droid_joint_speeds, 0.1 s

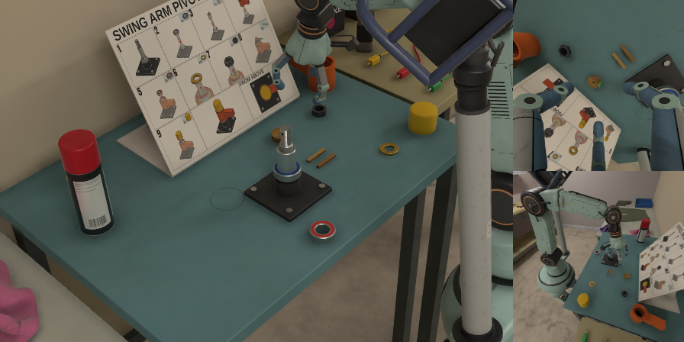R joints -9 0 97 -7 63 -95, 454 46 178, 21 -6 -98, -27 96 -11, 81, tips 0 -49 147, 42 24 147, -42 24 147. Torso joints 247. Base. Camera -506 1112 1104, 56 -53 -63, -72 -70 -5

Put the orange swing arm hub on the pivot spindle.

[0.52, 0.13, 0.00, 0.02, -0.48, -0.41, 0.43, 0.000, 0.000, 0.000, 0.000, 0.000, 0.000, 0.000, 0.000, 0.000, 0.000, 0.000, 0.000, 0.00]
